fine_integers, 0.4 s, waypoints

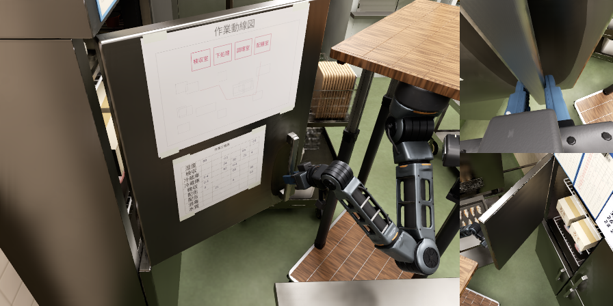R 602 -229 1072, -18 -75 -64, -97 23 0, 24. Camera 1391 207 1897, -57 -52 -63, -68 73 1
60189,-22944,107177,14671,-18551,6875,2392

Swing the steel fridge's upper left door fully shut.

58105,-33116,106954,16495,-17554,7722,112
